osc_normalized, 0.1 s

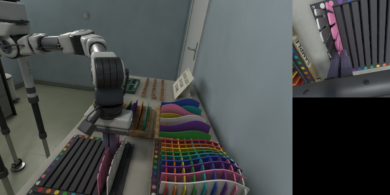R 783 -367 66, 1 4 -100, -100 2 -1, 2. Base. Camera 885 -706 397, -4 90 -43, 99 9 10

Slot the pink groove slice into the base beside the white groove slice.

[0.001, 0.007, -0.017, -0.012, 0.002, 0.000, 1.00, 0.000, 0.000, 0.000]
